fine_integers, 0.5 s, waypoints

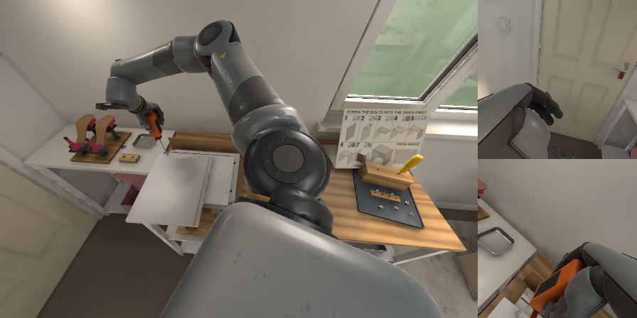R 661 -427 1037, -1 1 -100, 44 -90 -1, 36, tips 18 21 124, 26 73 125, 6 73 124, -14 66 121. L 521 169 1137, 52 -48 -71, -68 -74 0, 49, tips 17 -14 124, 27 -80 125, 6 -80 125, -16 -81 121. Base. Head -64 49. Camera 84 -70 1486, 28 -59 -76, -90 -43 0
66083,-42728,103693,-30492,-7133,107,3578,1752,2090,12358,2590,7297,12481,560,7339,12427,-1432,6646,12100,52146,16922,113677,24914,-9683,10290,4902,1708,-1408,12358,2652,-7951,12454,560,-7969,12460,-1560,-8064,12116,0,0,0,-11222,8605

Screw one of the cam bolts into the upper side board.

66012,-42691,103304,-30496,-7134,104,2121,2254,5528,11235,2395,4956,11783,560,6213,12107,-1480,6676,12101,52118,16949,113687,24912,-9682,10294,4909,1713,-1413,12373,2626,-7974,12455,560,-7988,12464,-1594,-8089,12115,-3,0,3,-11207,8605
